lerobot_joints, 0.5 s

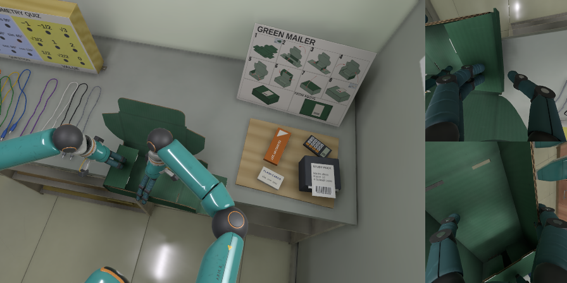R joints 85 26 -58 72 89 -99 -99, 472 -1 881, -28 11 -95, -89 33 30, 126, tips 0 -74 146, 12 74 146, -12 75 146. L joints 80 60 -56 106 82 -83 -38, 504 151 934, 17 -17 -97, 19 97 -14, 40, tips 0 29 146, 12 -28 146, -12 -28 147. Torso joints 458. Base. Camera 229 -231 1855, 41 7 -91, 23 -97 3
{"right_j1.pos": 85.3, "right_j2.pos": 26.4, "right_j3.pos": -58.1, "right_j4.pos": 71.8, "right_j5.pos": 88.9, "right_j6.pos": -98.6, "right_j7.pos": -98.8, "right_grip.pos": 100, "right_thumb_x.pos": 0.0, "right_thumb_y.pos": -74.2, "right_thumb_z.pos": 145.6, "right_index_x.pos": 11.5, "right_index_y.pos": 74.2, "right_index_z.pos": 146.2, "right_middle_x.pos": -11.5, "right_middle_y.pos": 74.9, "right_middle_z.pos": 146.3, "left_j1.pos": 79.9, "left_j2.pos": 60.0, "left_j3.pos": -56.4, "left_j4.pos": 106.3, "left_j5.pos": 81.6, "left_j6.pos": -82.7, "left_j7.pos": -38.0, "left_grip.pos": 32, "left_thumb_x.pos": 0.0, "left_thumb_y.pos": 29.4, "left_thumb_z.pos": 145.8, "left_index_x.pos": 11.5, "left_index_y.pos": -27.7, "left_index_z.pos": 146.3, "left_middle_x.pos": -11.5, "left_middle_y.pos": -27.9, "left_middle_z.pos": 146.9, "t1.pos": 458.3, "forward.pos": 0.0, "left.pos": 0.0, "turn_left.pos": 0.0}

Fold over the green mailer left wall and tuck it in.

{"right_j1.pos": 84.7, "right_j2.pos": 25.6, "right_j3.pos": -58.1, "right_j4.pos": 69.4, "right_j5.pos": 89.9, "right_j6.pos": -98.8, "right_j7.pos": -100.2, "right_grip.pos": 92, "right_thumb_x.pos": 0.0, "right_thumb_y.pos": -68.2, "right_thumb_z.pos": 148.6, "right_index_x.pos": 11.5, "right_index_y.pos": 74.8, "right_index_z.pos": 146.5, "right_middle_x.pos": -11.5, "right_middle_y.pos": 70.2, "right_middle_z.pos": 147.7, "left_j1.pos": 68.4, "left_j2.pos": 68.1, "left_j3.pos": -50.4, "left_j4.pos": 111.4, "left_j5.pos": 83.1, "left_j6.pos": -65.0, "left_j7.pos": -58.0, "left_grip.pos": 57, "left_thumb_x.pos": 0.0, "left_thumb_y.pos": 43.2, "left_thumb_z.pos": 145.8, "left_index_x.pos": 11.5, "left_index_y.pos": -49.1, "left_index_z.pos": 146.4, "left_middle_x.pos": -11.5, "left_middle_y.pos": -42.2, "left_middle_z.pos": 146.9, "t1.pos": 458.0, "forward.pos": -0.2, "left.pos": 0.0, "turn_left.pos": 0.0}
